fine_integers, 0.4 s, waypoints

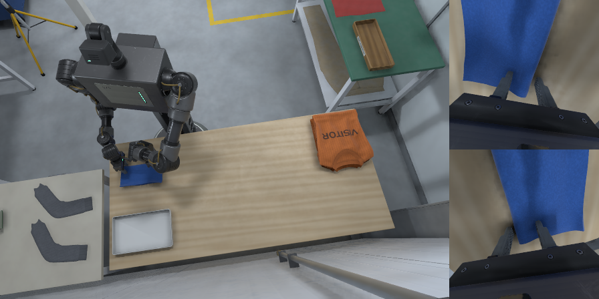R 345 -178 18, 19 5 -98, 94 26 20, 47. L 297 6 18, 18 5 -98, -94 -27 -19, 47. Base. Camera 666 566 1590, -31 -9 -95, -14 99 -5
34526,-17818,1837,18203,23999,2352,4687,29716,561,1817,-23804,18006,-1745,4654,0,0,0

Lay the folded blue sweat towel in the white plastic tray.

34923,-17763,1637,18254,24074,2153,3797,29914,588,1617,-23819,18010,-1729,3755,-1,0,0
